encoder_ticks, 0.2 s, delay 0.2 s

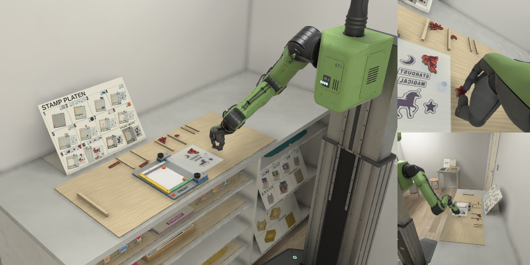R joints -28 40 116 -101 119, 235 -438 56, 1 -4 -100, -23 -97 4, 3, tips 18 33 106, 19 59 108, 7 44 65, -10 43 58. Torso joints 810. Base. Camera 1318 844 1067, -53 -69 -49, -80 60 2
1724,2500,3365,900,3403,3,18,33,106,19,59,108,7,44,65,-10,43,58,810,0,0,2048

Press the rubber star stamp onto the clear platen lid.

1721,2501,3366,901,3405,0,18,37,105,19,55,106,7,44,65,-10,43,58,810,0,0,2111
